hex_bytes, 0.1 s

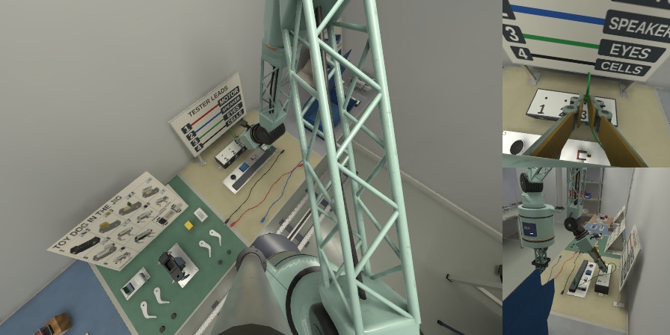R -74 818 543, -45 79 41, 67 0 74, 12. Base. Head 42 66. Camera 940, 0 91 41, 100 0 0

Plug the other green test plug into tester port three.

800800800800800800FFF800800800800800
